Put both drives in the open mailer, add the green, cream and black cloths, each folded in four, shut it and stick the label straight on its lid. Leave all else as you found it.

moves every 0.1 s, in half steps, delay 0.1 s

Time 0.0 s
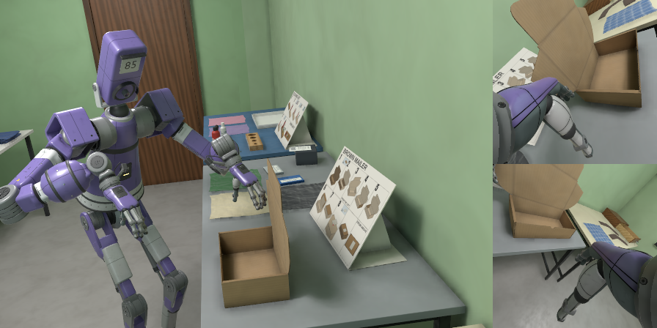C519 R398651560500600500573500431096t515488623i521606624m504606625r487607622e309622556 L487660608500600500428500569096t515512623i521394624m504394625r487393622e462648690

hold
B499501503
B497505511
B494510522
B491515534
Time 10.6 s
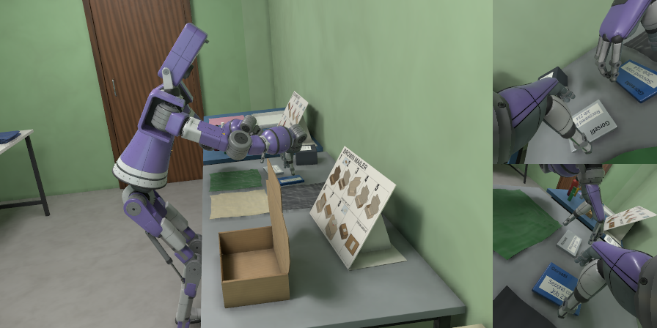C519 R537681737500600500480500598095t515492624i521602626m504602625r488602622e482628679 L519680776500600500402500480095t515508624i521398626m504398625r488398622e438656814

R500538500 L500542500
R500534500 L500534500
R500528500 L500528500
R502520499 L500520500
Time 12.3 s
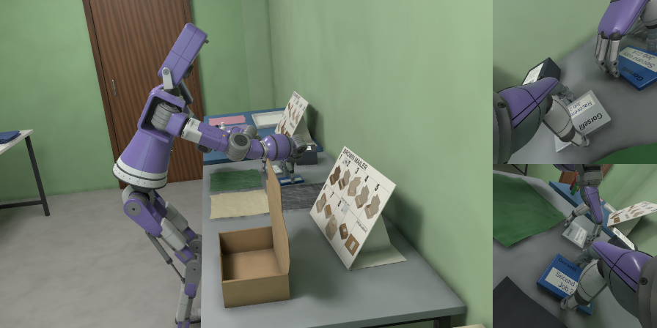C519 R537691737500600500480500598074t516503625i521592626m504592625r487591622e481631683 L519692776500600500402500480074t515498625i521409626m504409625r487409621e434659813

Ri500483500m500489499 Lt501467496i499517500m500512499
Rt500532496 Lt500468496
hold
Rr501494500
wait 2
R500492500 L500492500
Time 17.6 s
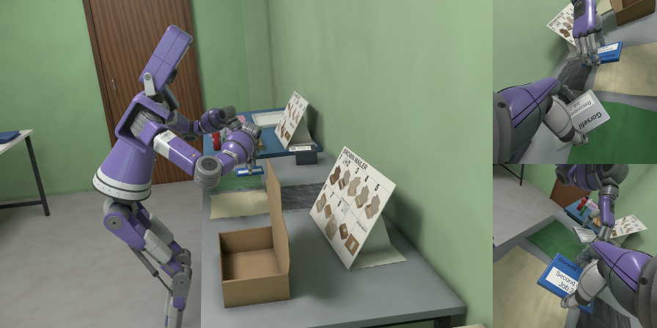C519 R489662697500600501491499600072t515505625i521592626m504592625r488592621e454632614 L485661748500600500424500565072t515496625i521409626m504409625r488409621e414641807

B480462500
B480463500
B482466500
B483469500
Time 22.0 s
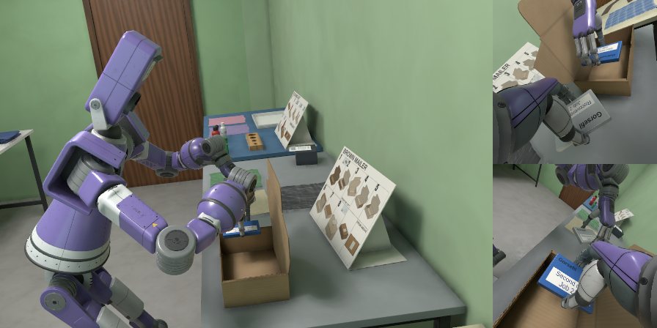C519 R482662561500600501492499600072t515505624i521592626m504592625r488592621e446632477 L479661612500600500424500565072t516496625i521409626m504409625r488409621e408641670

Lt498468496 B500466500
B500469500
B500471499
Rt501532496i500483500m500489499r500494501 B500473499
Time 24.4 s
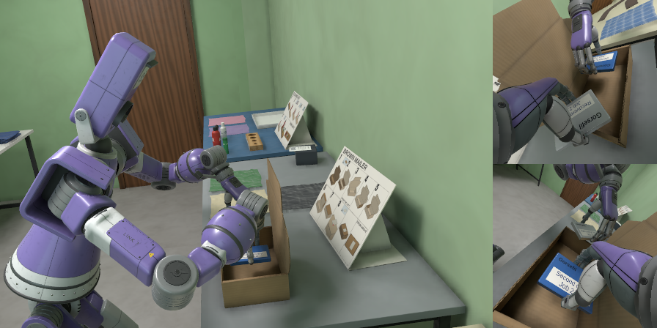C519 R488668534500600501492499600072t515505624i521592626m504592625r487592622e450634453 L481661580500600500424500565072t515496625i521409626m504409625r488409621e410641641

R503538503
R500536500
R498538501
R500540500
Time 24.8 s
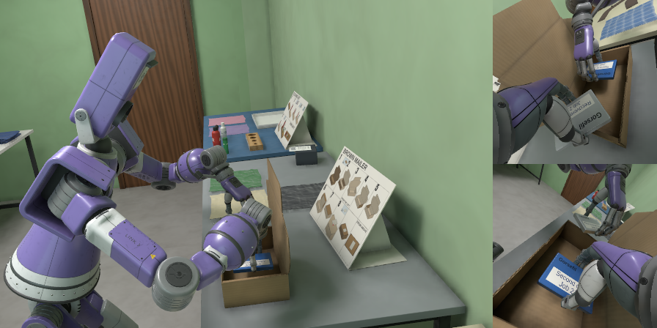C519 R489676535500600500492500600072t515505624i521592626m504592625r487592622e449637455 L481661580500600500424500565072t515496625i521409626m504409625r488409621e410641641

R500542500
R500540500
R500538500
R500534500
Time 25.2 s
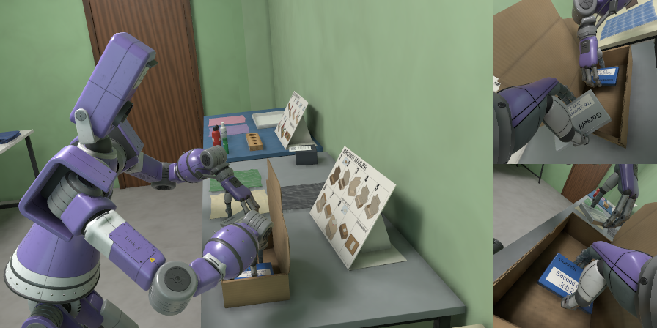C519 R489684535500600500492500600072t515505624i521592626m504592625r487592622e447640456 L481661580500600500424500565072t515496625i521409626m504409625r488409621e410641641

R500526500
R500518500
hold
hold
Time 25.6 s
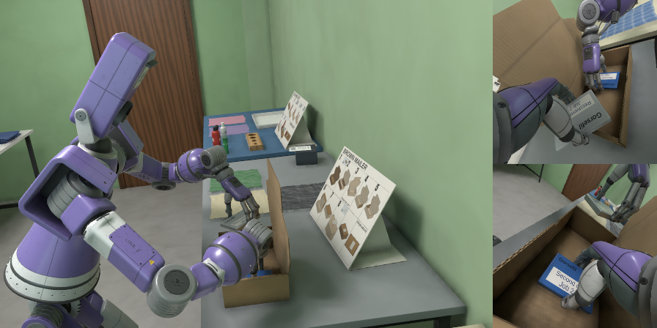C519 R489690535500600500492500600072t515505624i521592626m504592625r487592622e446642457 L481661580500600500424500565072t515496625i521409626m504409625r488409621e410641641

hold
Rt502532496i499483500r501495500
R500500500t501524498i499487500m500492499r501496500
Rt500508500i500496500m500497500r500499500
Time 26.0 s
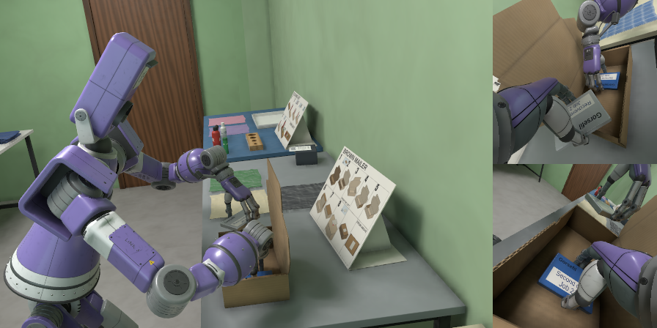C519 R489690535500600500492500600072t515505624i521592626m504592625r487592622e446642457 L481661580500600500424500565072t515496625i521409626m504409625r488409621e410641641

R498502501t499500500i500501500m500501500r500501500
Rt499499500i500501500m500502500r500502500
Rt499499500i500502500m500502500r500502500
Rt500499500i500502500m500503500r500503500
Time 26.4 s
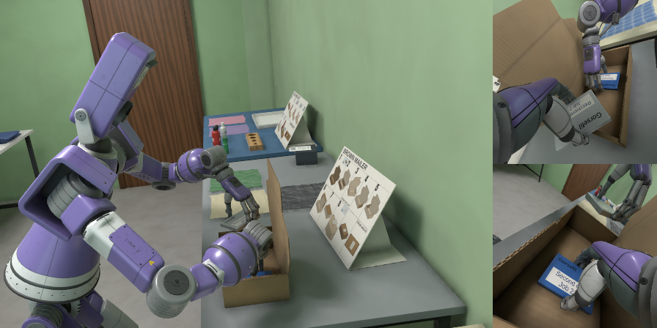C519 R489691535500600500492500600077t515502624i521593626m504593625r488593622e445642457 L481661580500600500424500565072t515496625i521409626m504409625r488409621e410641641

Rt500494500i500506500m500505500r500506500
Rt500490500i500505501m500507500r500507500
Rt500493500i500505500m500504500r500504500
Rt500498500i500501500m500501500
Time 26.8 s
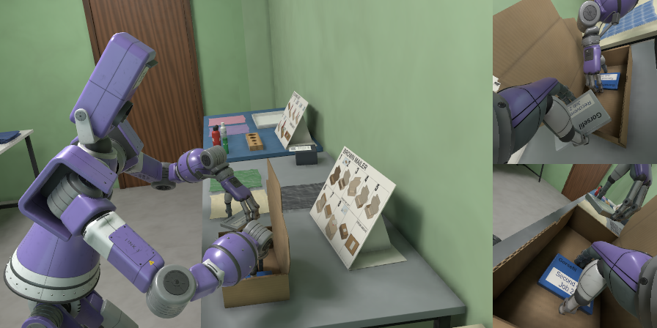C519 R489691535500600500492500600091t515494624i521600626m504599625r488600622e445642457 L481661580500600500424500565072t515496625i521409626m504409625r488409621e410641641

hold
Ri500503499
hold
hold
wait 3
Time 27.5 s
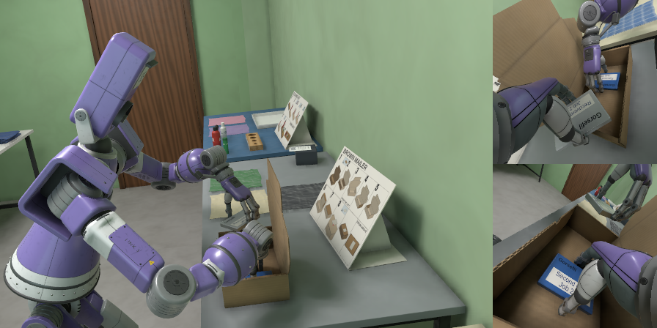C519 R489691535500600500492500600090t515494624i521598627m504599625r488600622e445642457 L481661580500600500424500565072t515496625i521409626m504409625r488409621e410641641

hold
R500488500
R499474498
R501454497
R501442497 Lt500468496m500511498r500506501
R501432497500502500500 L500500500500504500500
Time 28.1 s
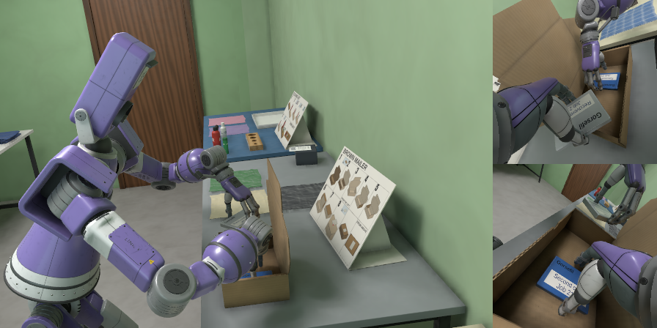C519 R489684535500600500492500600090t515494624i521598627m504599625r488600622e447640455 L481661580500600500424500565072t515496625i521409626m504409625r488409621e410641641

R500426496500506500500 L500500500500508500500
R497428488500516500500 L501498493500518500500m500511499r501505500
R496426482500526500500e502470466 L505498487500528500500
R495436474500530500500 L508498479500534500500
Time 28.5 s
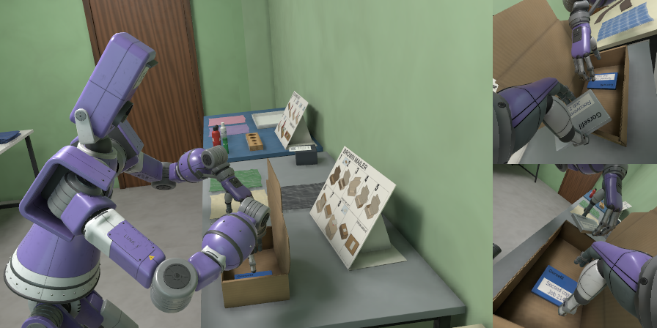C519 R489669533500600500500500600090t515494624i521598627m504599625r488600622e448635451 L481661580500600500431500572072t515496625i521409626m504409625r487409622e412640640

R496448471501530502500 L511500475500532500500
R495466469501530502500 L510498474500530500500
R496480471500532500500 L508500474500526500500
R495488469500532500500 L508502474500524500500
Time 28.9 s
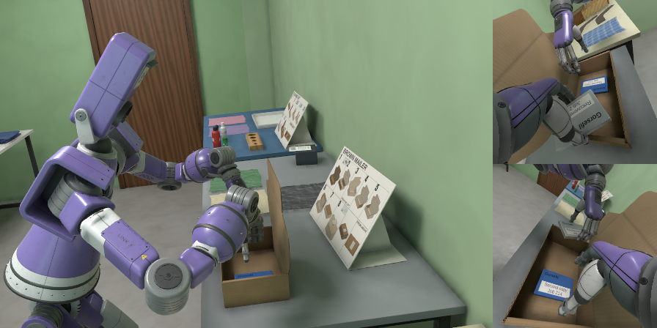C519 R488660527500600500522500598090t515494624i521598627m504599625r488600622e445631444 L483661575500600500448500586072t515496625i521409626m504409625r488409622e418640637

R494490468500534500500 L509504472500524500500
R493492466500534500500 L512504468500524500500
R493494466500534500500 L509506467500524500500
R493494466500532500500 L508506470500522500500
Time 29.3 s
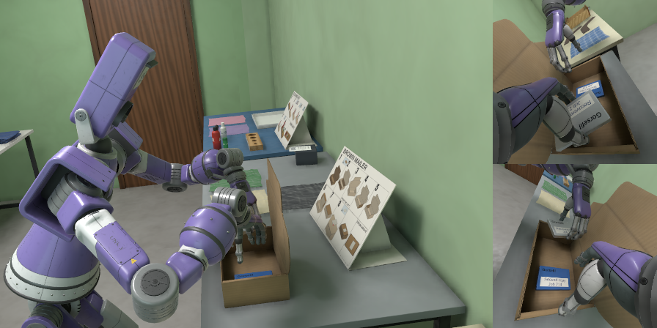C519 R487658521500600500545500589090t515494624i521598627m504599625r488600622e440630437 L485663569500600500464500593072t515496625i521409626m504409625r488409622e424641632

R492494468500532500500 L508508470499522498500
R492496468500532500500 L508510474500522500500
R493496470500534500500 L506510480500522500500
R493498475500534500500 L505510482500524500500
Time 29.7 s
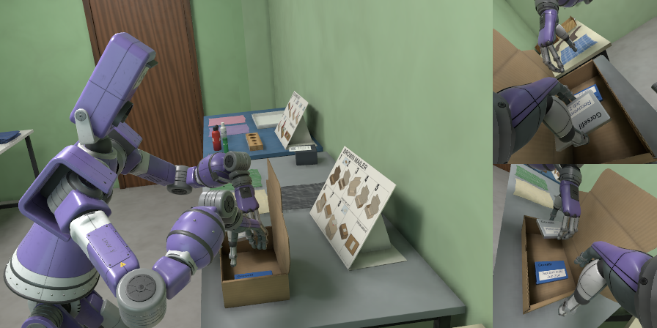C519 R485657514500600500564500576090t515494624i521598627m504599625r488600622e435629432 L487664563500600500479500598072t515496625i521409626m504409625r488409622e429641627

R493500479500532500500 L504512489500522500500
R493500484500532500500 L502516495500514500500
R493498485498534501500 L499522498
R494500487498534501500 L499528498
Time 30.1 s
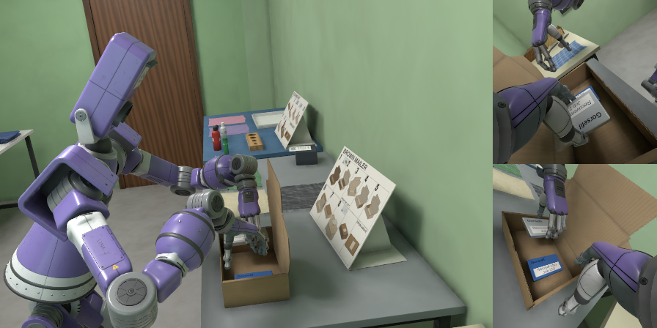C519 R484656510500600500579499562090t515494624i521598627m504599625r488600622e433630430 L487667561500600500492500600072t515496625i521409626m504409625r488409622e431641625

R494500487500532500500 L500534500
R492500488500532500500 L500540500
R492500488500534500500 L500546500
R493500490500534500500 L500550500
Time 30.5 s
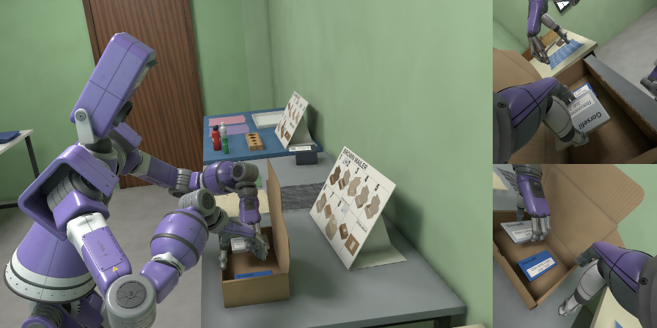C519 R483656507500600500591500541090t515494624i521598627m504599625r488600622e432631431 L487674561500600500492500600072t515496625i521409626m504409625r488409622e429644624

R494500492500532500500 L500552500
R495500494498528501500 L499550498
R496502495498526501500 L500546500
R497500497500520500500 L500536500
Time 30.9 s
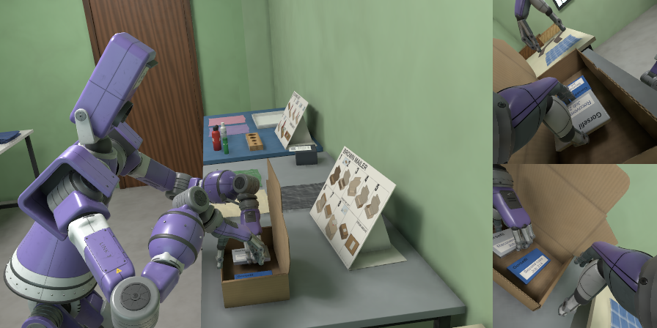C519 R481656506500600500598500519090t515494624i521598627m504599625r488600622e433634434 L487685561500600500492500600072t515496625i521409626m504409625r488409622e427647623

R496500500500514500500 L498526501
L500512500
hold
R500500500500500500500
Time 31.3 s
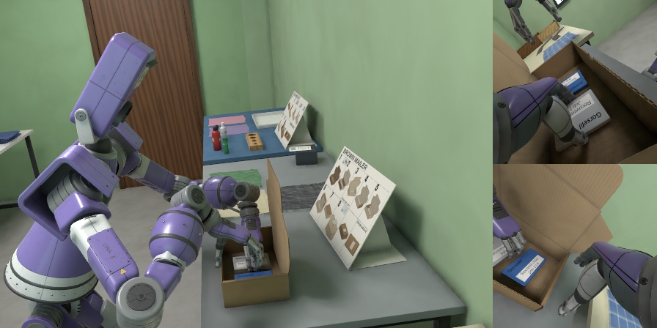C519 R481656505500600500600500508090t515494624i521598627m504599625r488600622e434636436 L487691561500600500492500600072t515496625i521409626m504409625r488409622e426649622

hold
Lt500476498i500513500m500509499r500504500
L500500500t500492500i500504500m500503500r500501500
L500502500t500501500i500499500m500499500r500499500
Lt500501500i500498500m500498500r500498500
Lt500501500i500498500m500498500r500498500
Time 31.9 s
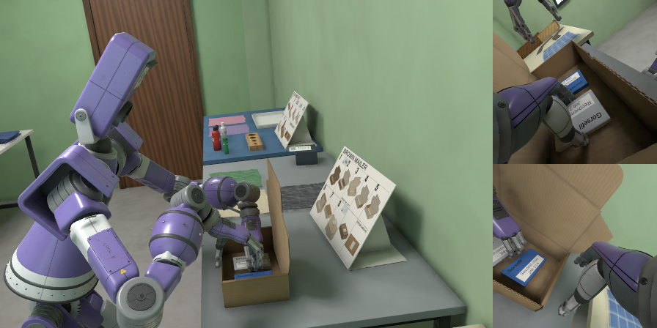C519 R481656505500600500600500508090t515494624i521598627m504599625r488600622e434636436 L487691561500600500492500600075t515498624i521408626m504408625r487408622e426649622

Lt500501500i500498500m500497500r500497500
L500502500t500503500i500496500m500496500r500496500
Li500497500m500497500r500497500
Lt500503500i500499500
hold
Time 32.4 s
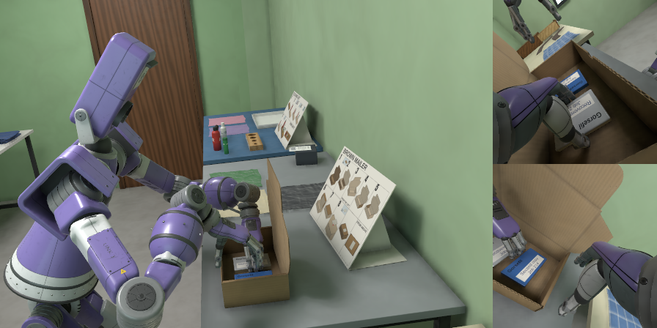C519 R481656505500600500600500508090t515494624i521598627m504599625r488600622e434636436 L487691561500600500492500600084t515503624i521404626m504403625r487404622e426649622

hold
L500486500
L500470500
L500448500
L500438500
